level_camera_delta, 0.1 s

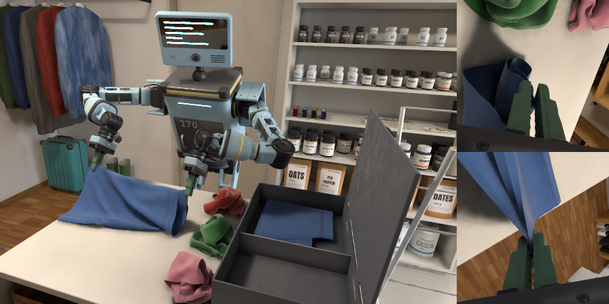R -537 510 1144, -22 82 -53, -32 -57 -76, 4. L -126 519 966, -21 83 -52, -31 -56 -76, 7. Base. Camera 1467, 1 35 94, 100 -4 0

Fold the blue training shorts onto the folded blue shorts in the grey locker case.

R505509516502499499502 L506506518502499498498
